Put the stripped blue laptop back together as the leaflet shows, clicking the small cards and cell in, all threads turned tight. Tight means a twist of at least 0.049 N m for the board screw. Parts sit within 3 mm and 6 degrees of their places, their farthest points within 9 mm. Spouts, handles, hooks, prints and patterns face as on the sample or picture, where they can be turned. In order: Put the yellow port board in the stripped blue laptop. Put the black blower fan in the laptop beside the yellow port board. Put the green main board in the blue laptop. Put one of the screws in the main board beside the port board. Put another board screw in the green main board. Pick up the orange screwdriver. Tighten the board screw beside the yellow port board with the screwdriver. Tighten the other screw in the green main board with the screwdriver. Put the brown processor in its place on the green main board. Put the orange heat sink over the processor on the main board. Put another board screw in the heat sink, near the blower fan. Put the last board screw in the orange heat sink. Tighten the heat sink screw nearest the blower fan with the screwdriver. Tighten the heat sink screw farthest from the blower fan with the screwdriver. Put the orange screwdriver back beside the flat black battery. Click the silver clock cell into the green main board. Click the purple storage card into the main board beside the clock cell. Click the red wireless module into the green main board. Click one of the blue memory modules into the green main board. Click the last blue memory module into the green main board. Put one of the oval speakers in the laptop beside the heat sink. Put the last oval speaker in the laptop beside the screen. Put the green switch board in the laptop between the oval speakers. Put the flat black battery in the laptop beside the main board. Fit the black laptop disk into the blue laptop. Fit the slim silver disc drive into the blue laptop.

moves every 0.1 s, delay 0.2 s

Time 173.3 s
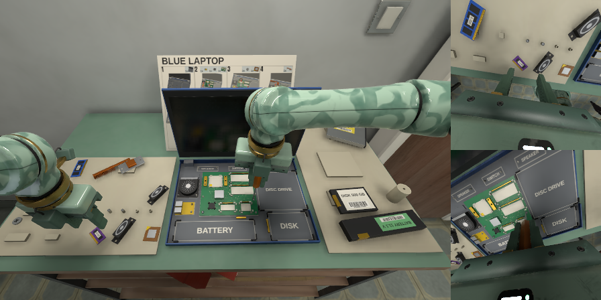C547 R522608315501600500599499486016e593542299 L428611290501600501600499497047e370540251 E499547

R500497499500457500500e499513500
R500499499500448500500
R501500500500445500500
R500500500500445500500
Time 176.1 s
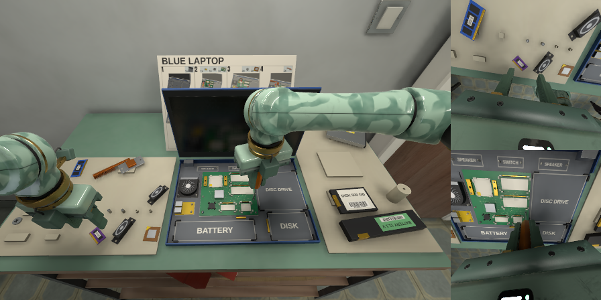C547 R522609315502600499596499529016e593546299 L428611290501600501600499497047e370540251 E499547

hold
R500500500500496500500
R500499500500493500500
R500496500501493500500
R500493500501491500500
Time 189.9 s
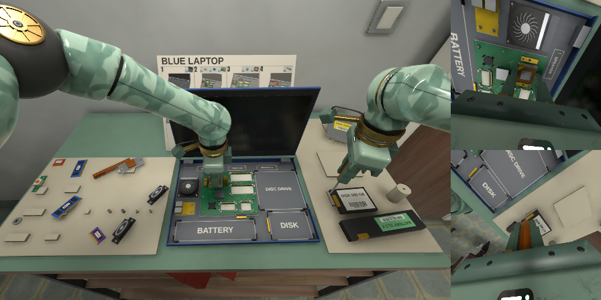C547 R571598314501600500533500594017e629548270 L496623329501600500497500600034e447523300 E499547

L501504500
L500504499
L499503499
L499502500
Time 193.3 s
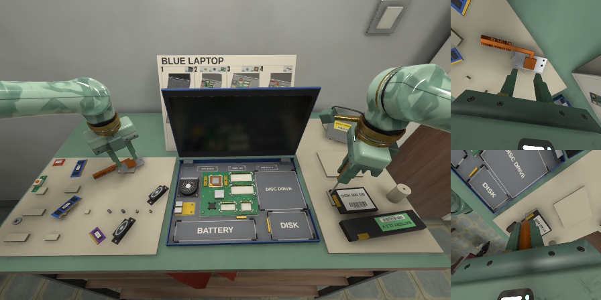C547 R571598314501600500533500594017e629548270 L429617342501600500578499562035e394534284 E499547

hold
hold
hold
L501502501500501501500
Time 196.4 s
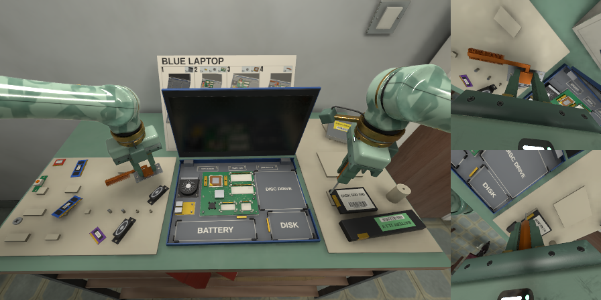C547 R571598314501600500533500594017e629548270 L452614329499600501588500547025e400529288 E499547

L561501501500522499500
L557506501500517500500
L552511501501511500500
L537513501501505499500
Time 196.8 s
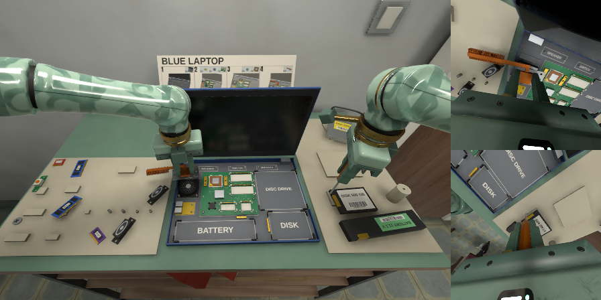C547 R571598314501600500533500594017e629548270 L478614329500600500599500514025e419532298 E499547

L522513500
L509510500
L502506500
L500502500500500500500
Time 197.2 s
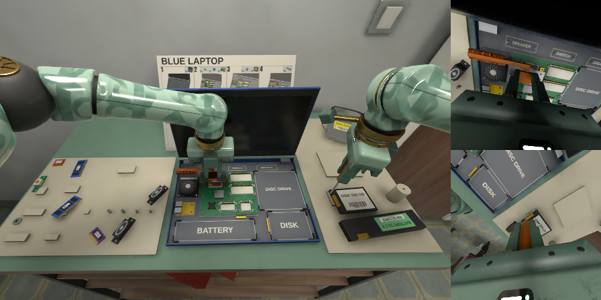C547 R571598314501600500533500594017e628548270 L495620330500600500600500503025e434538302 E499547

hold
hold
hold
L499500500
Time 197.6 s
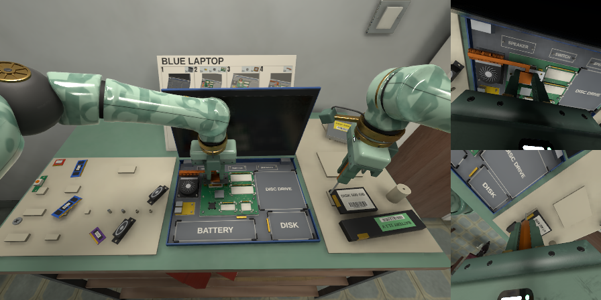C547 R571598314501600500533500594017e629548270 L496621330501600500600499503025e435539302 E499547

hold
L500501500
L500502501
L500504500
L500504500
L500504500
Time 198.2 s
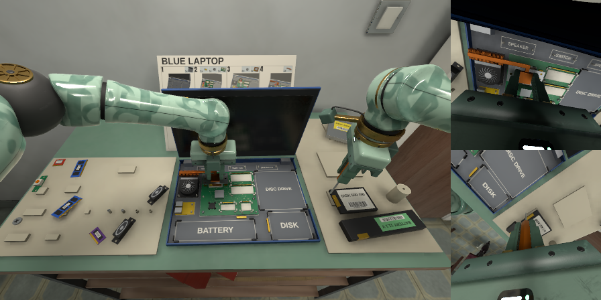C547 R571598314501600500533500594017e629548270 L496622331501600500600499503025e435540302 E499547

L500503500
L500503499
hold
hold
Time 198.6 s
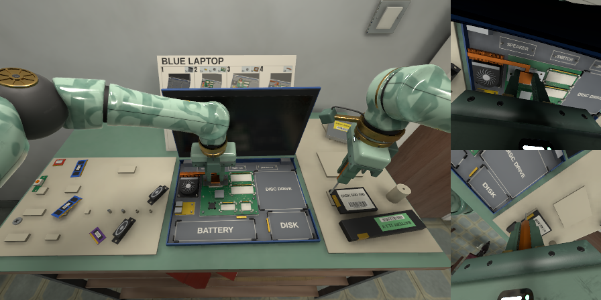C547 R571598314501600500533500594017e629548270 L496624331501600500600499503025e435541302 E499547

hold
hold
L500500500500500500510
L500500500500500500506
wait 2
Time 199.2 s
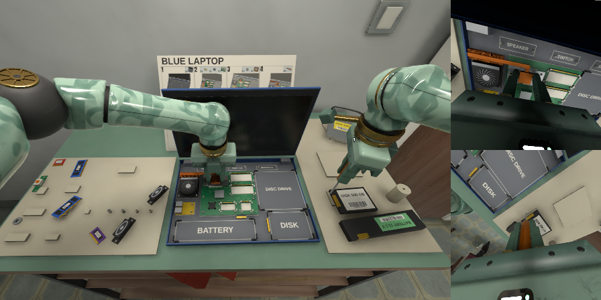C547 R571598314501600500533500594017e629548270 L496624331500600500600500503035e436541302 E499547

hold
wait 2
L499497499
L499494499
L498489499
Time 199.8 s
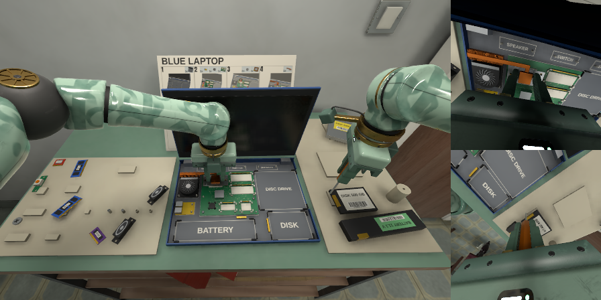C547 R571598314501600500533500594017e629548270 L496624331500600500600500503031e435541302 E499547

L495485498501500500500
L483482493503500500500
L470482488504500500500
L457485483507500500500
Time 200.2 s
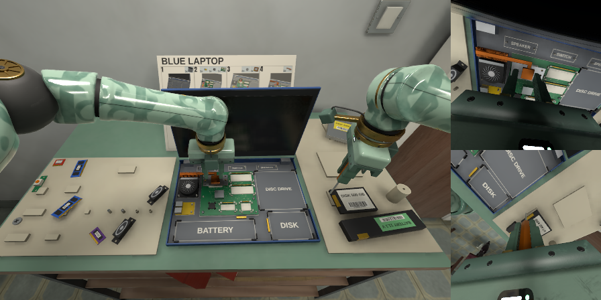C547 R571598314501600500533500594017e628548270 L494619330500600502600500503031e433538301 E499547

L447490479510500501485
L443495476512500501500
L442499476513500501500
L441500476514500501500
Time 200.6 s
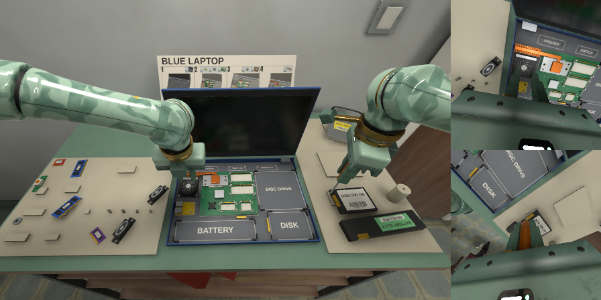C547 R571598314501600500533500594017e629548270 L477614323500599512600500503023e415530296 E499547

L442501476513500500500
L445505476511500500500e442524447
L451508479509500501500e450533444
L463511485506500501500e467526455
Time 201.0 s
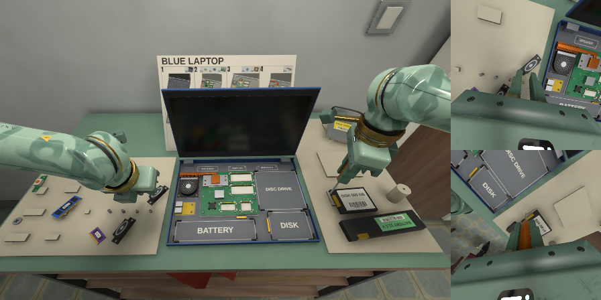C547 R571598314501600500533500594017e629548270 L453614313500595532600499503016e389531280 E499547

L478512491503500501500e484514474
L490510496
L497506499
hold
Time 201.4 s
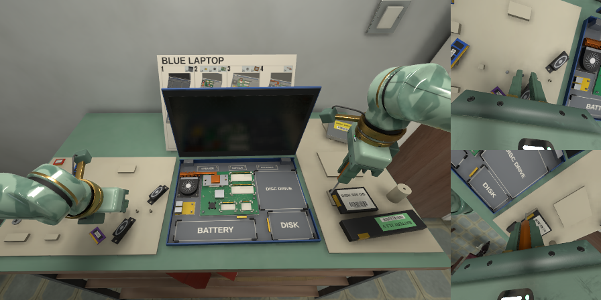C547 R571598314501600500533500594017e629548270 L436618306499591541600499502016e374541261 E499547

hold
L500500499
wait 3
L500502501
L500504501
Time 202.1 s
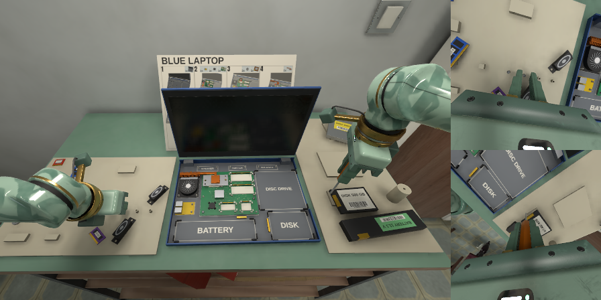C547 R571598314501600500533500594017e629548270 L436620306499591541600500503016e374542260 E499547

L499506501
L499508501501500500500
L500507501
L500504500
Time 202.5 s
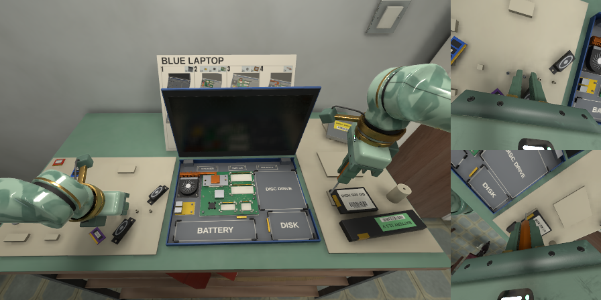C547 R571598314501600500533500594017e629548270 L436621306499591541600500503016e374542261 E499547

hold
Le498503497
L500500499500500500496
L500500499
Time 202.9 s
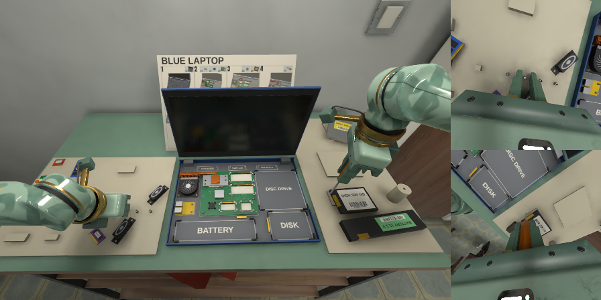C547 R571598314501600500533500594017e629548270 L435624307499591542600500503016e374544261 E499547

L500499500500500500496
L500499500500500500497
L500500500500500500497
hold
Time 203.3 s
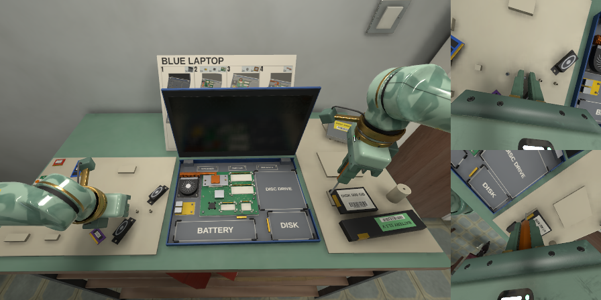C547 R571598314501600500533500594017e629548270 L435624307499591541600500503008e374545261 E499547

L500500500500500500497
hold
hold
hold
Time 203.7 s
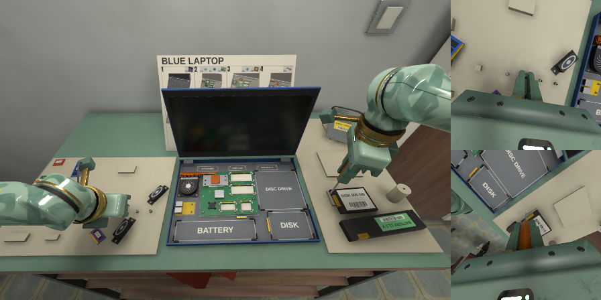C547 R571598314501600500533500594017e629548270 L435624307499591541600500503006e374544261 E499547

L500497500
L500495500
L501491500
L504487501
L513484505
L524483511
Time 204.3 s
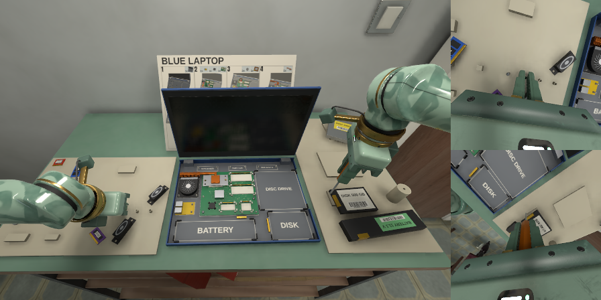C547 R571598314501600500533500594017e629548270 L436622307499591541600500503006e374544260 E499547

L538486517
L547490521e540489550
L552495522
L553498523
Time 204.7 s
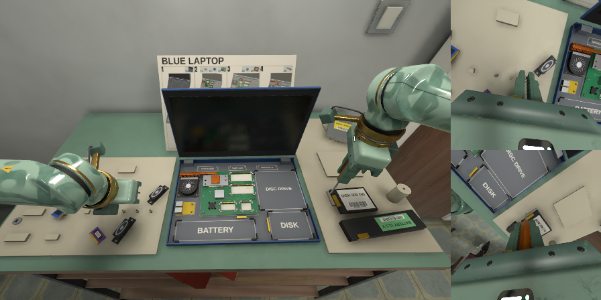C547 R571598314501600500533500594017e629548270 L446615312499591541600500503006e381540271 E499547

L553500523
L552501522
L548505521
L543508519
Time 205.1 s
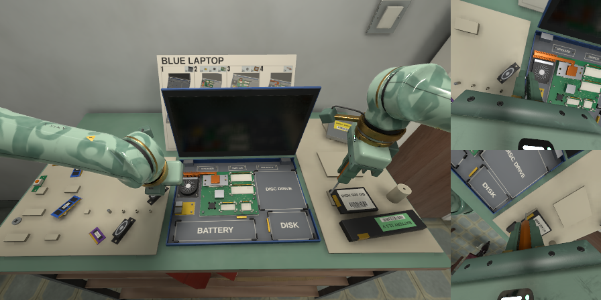C547 R571598314501600500533500594017e629548270 L468614322499591541600500503006e402538291 E499547

L530511513
L517511507
L507509503
L501506501
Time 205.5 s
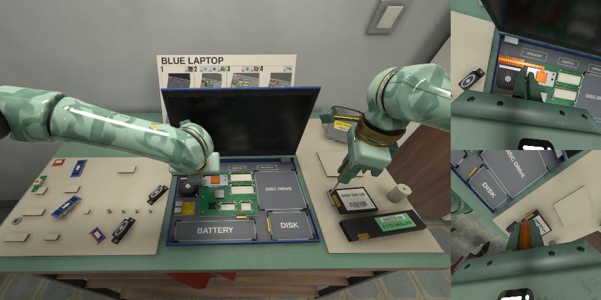C547 R571598314501600500533500594017e628548270 L485616329499591541600500503006e420541299 E499547

hold
hold
hold
L500501499
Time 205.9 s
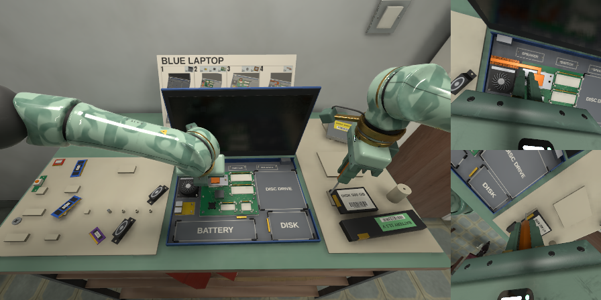C547 R571598314501600500533500594017e629548270 L488620331499591541600500503006e422544299 E499547

hold
L500502499500499500500
L500504499
L500505500
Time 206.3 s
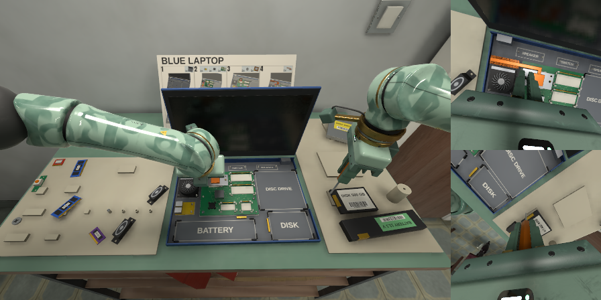C547 R571598314501600500533500594017e629548270 L488620330499591541600500503006e422544299 E499547

L500504500
L500503500
L500502500
L500501500
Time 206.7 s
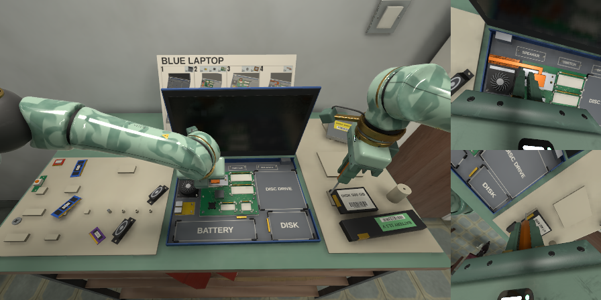C547 R571598314501600500533500594017e629548270 L488623330499591541600500504006e422545299 E499547

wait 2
L500500500500500500506
hold
L500499500
hold
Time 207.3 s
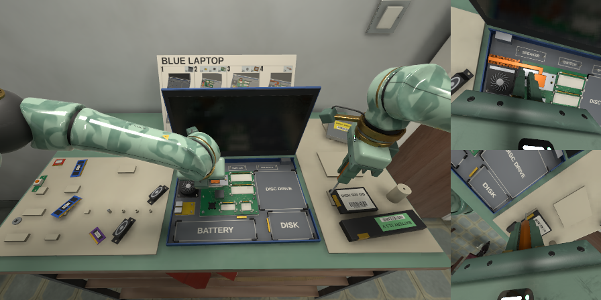C547 R571598314501600500533500594017e629548270 L488623331499591541600500504006e423546299 E499547

hold
hold
L500497499
L499494499
L498490499
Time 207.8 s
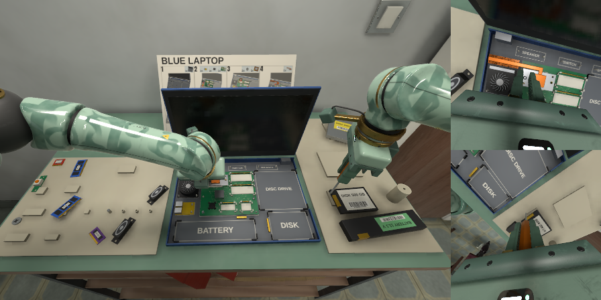C547 R571598314501600500533500594017e629548270 L488623330499591541600500504012e423546299 E499547

L494486497
L482484492e483484495
L468485488
L454488482
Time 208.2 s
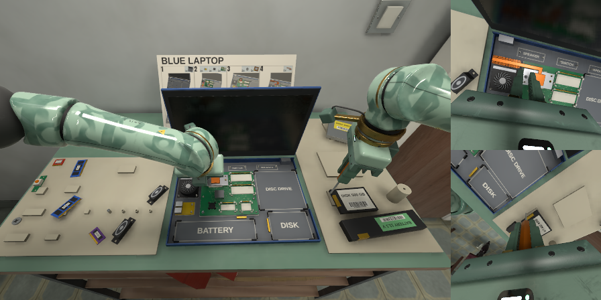C547 R571598314501600500533500594017e629548270 L487619330499591541600500504012e421543299 E499547

L445493479500500500504
L441496477
L440499476
L441501477
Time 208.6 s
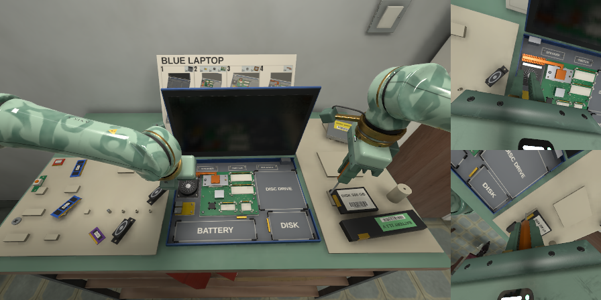C547 R571598313501600500533500594017e629548270 L469613323499591542600499503016e403538291 E499547

L441502477499500501500
L444505478
L449508480
L463511485500500500500
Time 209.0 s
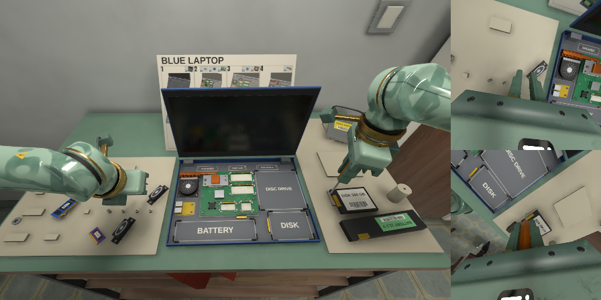C547 R571598313501600500533500594017e629548270 L444613313499591542600499503016e379539269 E499547

L478511491
L490509496
L497506499
L499503500e501497503
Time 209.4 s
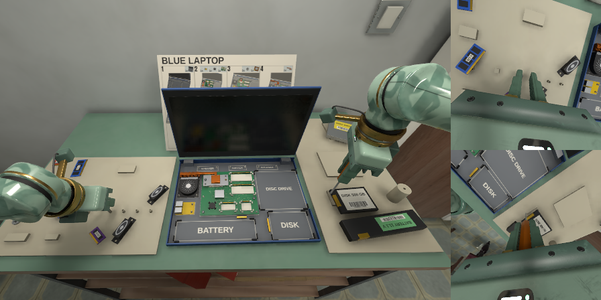C547 R571598314501600500533500594017e629548270 L427618307499591542600499503016e369543249 E499547

L500501499
hold
hold
hold
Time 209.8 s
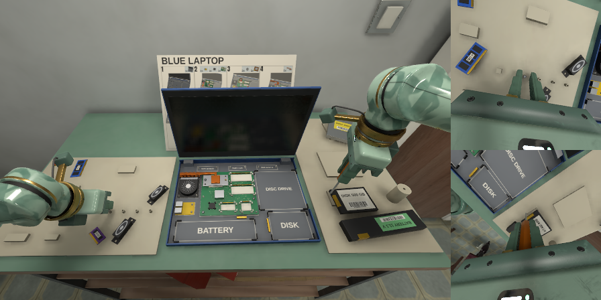C547 R571598314501600500533500594017e629548270 L426620306499591541600500503016e369543249 E499547

L500502500
L500504501500501500500
L500507501
L500508500
L500506500
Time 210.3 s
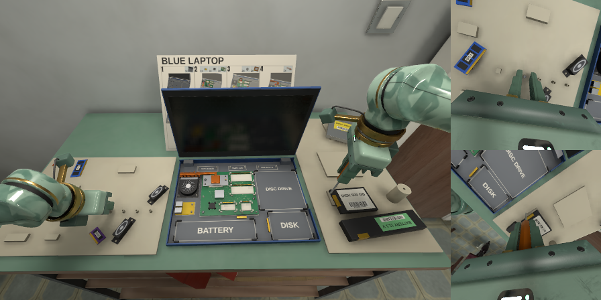C547 R571598314501600500533500594017e629548270 L426621307499591541600500502016e369543250 E499547

L500504500
hold
L500500499
L500499499500500500496
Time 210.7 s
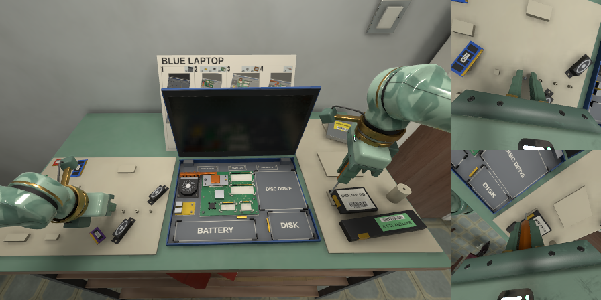C547 R571598314501600500533500594017e629548270 L426623307499591541600500502016e370544251 E499547

hold
L500500500500500500497
hold
L500500500500500500497
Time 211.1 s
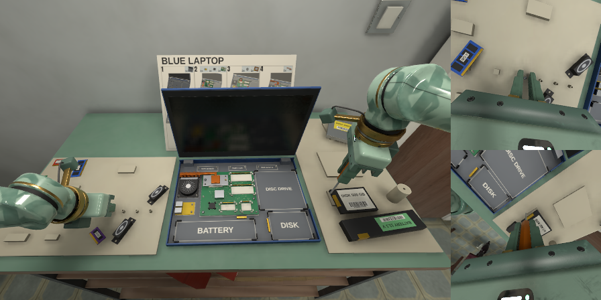C547 R571598314501600500533500594017e629548270 L426624307499591541600500502012e370544251 E499547

L500499499
hold
hold
hold
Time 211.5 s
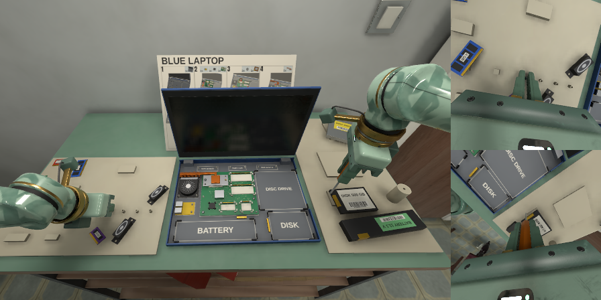C547 R571598314501600500533500594017e629548270 L426624307499591541600500502006e370544251 E499547

L500497500
L500494500
L502490500
L507485502
L519483506
L533483510
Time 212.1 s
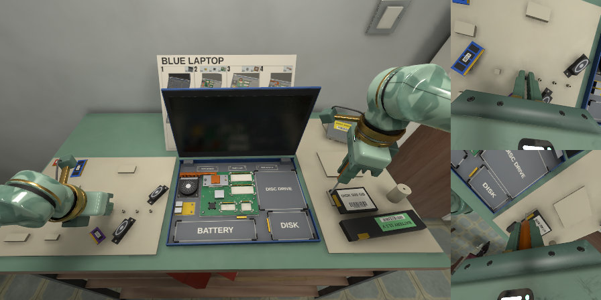C547 R571598314501600500533500594017e629548270 L426622307499591541600500502006e369543250 E499547

L546487514
L555491517e541489562
L559496518e550491561
L560498518e555494554
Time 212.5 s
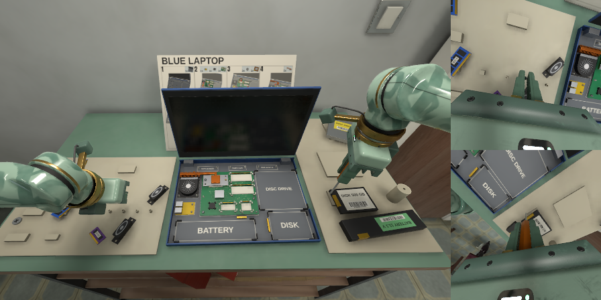C547 R571598314501600500533500594017e629548270 L440614311499591541600500502006e376541265 E499547

L562499518500500500500
L562499518
L561500518
L560501518500500499500
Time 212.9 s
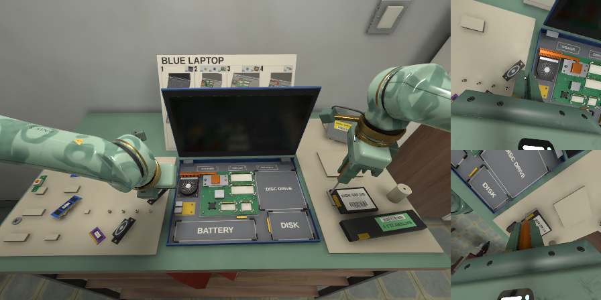C547 R571598313502600500533500594017e629548270 L466613319499591541600500503006e400537289 E499547

L557504517
L551508516
L537511511
L523512507
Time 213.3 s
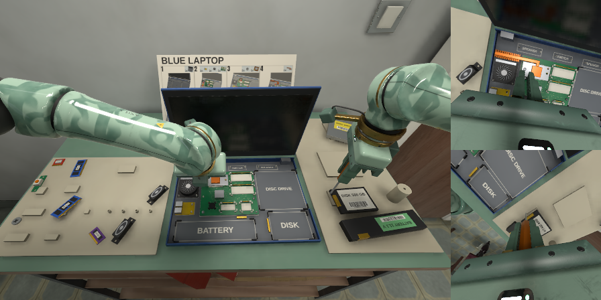C547 R571598313501600500533500594017e629548270 L492614327498592540600500503006e425539300 E499547

L510510504
L502506501
L499503500
hold
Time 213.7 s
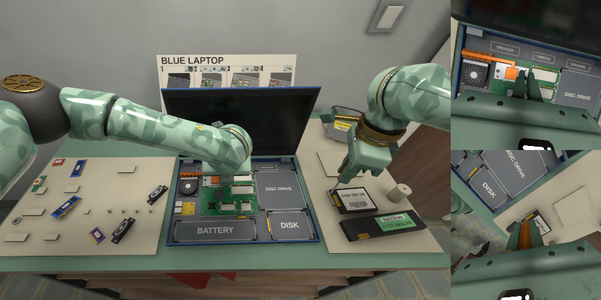C547 R571598313501600500533500594017e629548270 L503619331499592540600500503006e437544302 E499547

hold
hold
L499500500501500500500
hold
L500502499
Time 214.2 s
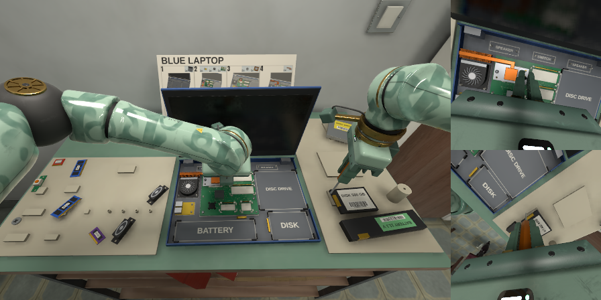C547 R571598313501600500533500594017e629548270 L503620331499591540600500503006e436544302 E499547

L500504499500499500500
L500504500
L499504500
L499504499
